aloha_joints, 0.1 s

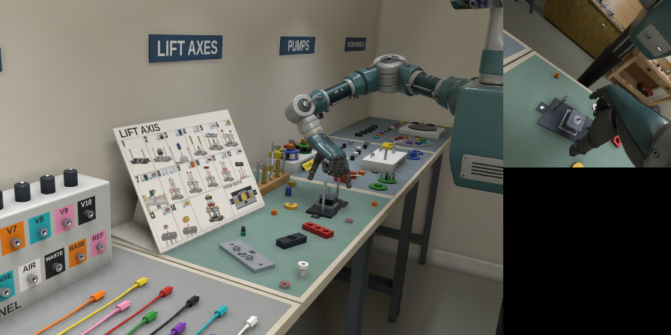R joints 101 30 -115 91 -50 92 54, 441 -93 86, 1 -1 -100, -100 2 -1, 72, tips 15 -12 123, 15 105 124, 6 44 74, -10 40 66, -22 39 60. Torso joints 694. Base. Camera -11 1234 504, 45 -85 -27, -87 -48 5
[1.768, 0.522, -2.009, 1.584, -0.871, 1.609, 0.942, 0.75, 0.015, -0.012, 0.123, 0.015, 0.105, 0.124, 0.006, 0.044, 0.074, -0.010, 0.040, 0.066, -0.022, 0.039, 0.060, 0.694, 0.000, 0.000, 0.000]

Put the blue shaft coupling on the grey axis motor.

[1.772, 0.515, -2.004, 1.548, -0.866, 1.634, 0.923, 0.68, 0.015, -0.005, 0.125, 0.015, 0.097, 0.126, 0.006, 0.044, 0.075, -0.010, 0.040, 0.065, -0.021, 0.039, 0.060, 0.694, 0.000, 0.000, 0.000]
